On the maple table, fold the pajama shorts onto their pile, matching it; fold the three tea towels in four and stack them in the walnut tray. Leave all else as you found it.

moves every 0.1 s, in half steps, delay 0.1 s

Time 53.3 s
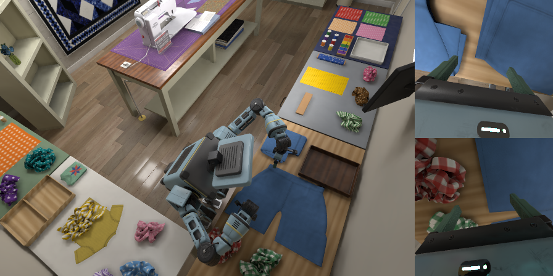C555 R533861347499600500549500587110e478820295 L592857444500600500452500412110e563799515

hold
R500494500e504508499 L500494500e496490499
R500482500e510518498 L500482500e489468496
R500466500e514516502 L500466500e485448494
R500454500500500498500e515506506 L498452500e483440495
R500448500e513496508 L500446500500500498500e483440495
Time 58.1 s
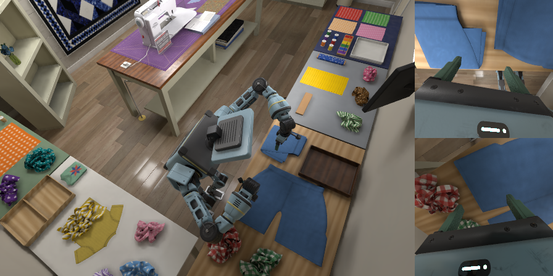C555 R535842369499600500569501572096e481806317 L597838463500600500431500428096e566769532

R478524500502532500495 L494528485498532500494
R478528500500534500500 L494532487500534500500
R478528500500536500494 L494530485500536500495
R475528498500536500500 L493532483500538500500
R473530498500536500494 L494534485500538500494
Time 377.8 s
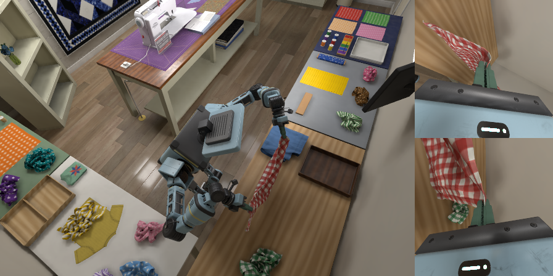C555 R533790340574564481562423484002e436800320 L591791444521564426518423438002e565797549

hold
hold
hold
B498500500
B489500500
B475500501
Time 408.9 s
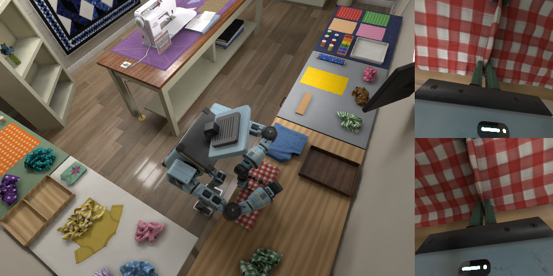C555 R565892394479597512551501586007e509833351 L540891410522597488449501414008e578822473

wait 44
R500506500 L500504500
R500500502 L500500500
R500492502 L502494500
R500482500502502500495 L502486500
R498474500 L500478498498500500500e503484504
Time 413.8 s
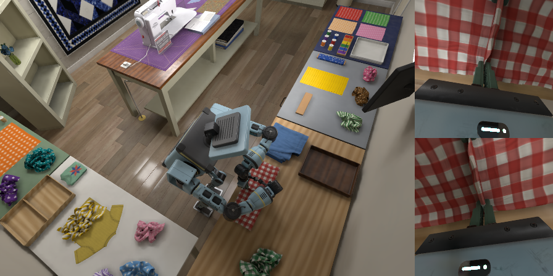C555 R565891395479597512551501586005e509832350 L540890410521597488449501414004e578821474

R498470500 L500476498498502500490e503480504
R500468500 L502474500e503480504
R502466500 L502470500e500482502
R502460500 L502462500e500478502
R502456500500500498500 L502458500e501474504
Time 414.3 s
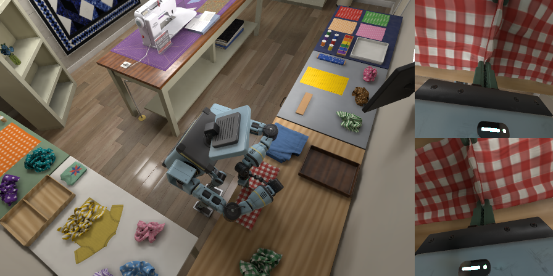C555 R565884394479597513552500585003e509829349 L540884410521597487448500415004e579817474

R500454500 L502454500e501472504
R502448500 L502448498500500498500
R502446500 L502448500500500498500
R504442499498500498500 L504444499
R504444499 L506442499500500498500
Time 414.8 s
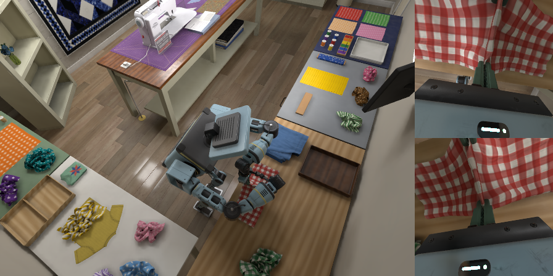C555 R566869394480597512552500585003e510821349 L541869409522597487448500415004e579807476

R504444499 L506440499
R504444499500500498500e500452502 L504442499
R504444499e498444502 L504444499500500498500
R506444497500502498500e499454504 L506444499498502498500
R506448497e501460508 L506446499498502498500
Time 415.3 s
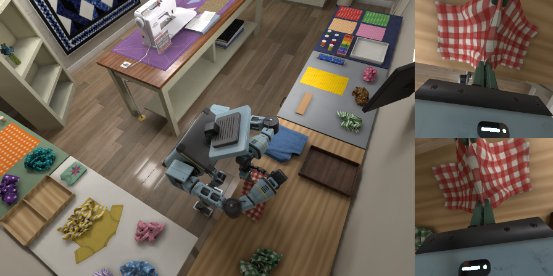C555 R567853394482598511552500585003e510809350 L542853409523596486448500415004e578799478

R508448497498502498500e499452508 L510450500500502498500
R507450495498504498500e500460510 L512450500500504498500
R511446494499506496500e498466511 L514446500499506496500
R515448492499508496500e500466512 L518446499499508496500
R515450492500510498500e498464514 L522450500499510496500
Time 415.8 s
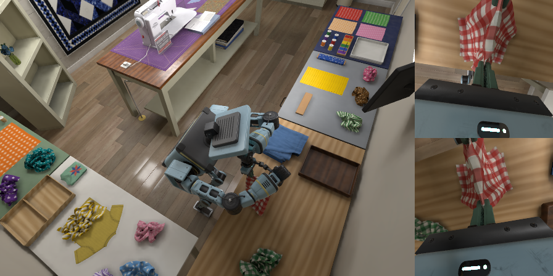C555 R569840393484598511555499583003e510800352 L545840409525596484445500417004e577793480

R517448491499512496500e499456516 L526448500497512496500
R519452491497514496500e499460520 L527454502497512496500
R518456489497514496500 L527456502499514496500
R517464489499516496500 L528462500499514494500
R517468489499516494500 L528468500499516494500
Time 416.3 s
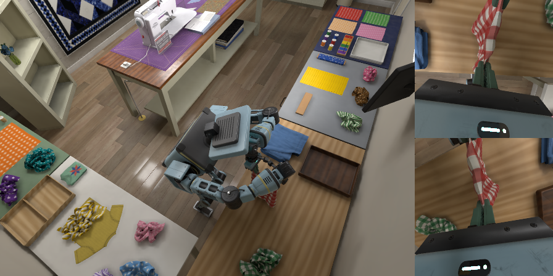C555 R574826390489599511565499576003e510790357 L552826410526595480435502424004e577788486

R517474491499516494500 L528476500499516494500
R515478492499518494500 L528478500499518496500
R515482490499522494500 L533480501499520494500
R512482486501524492500 L535482501501522494500
R512482486501526492500 L535482501501524494500
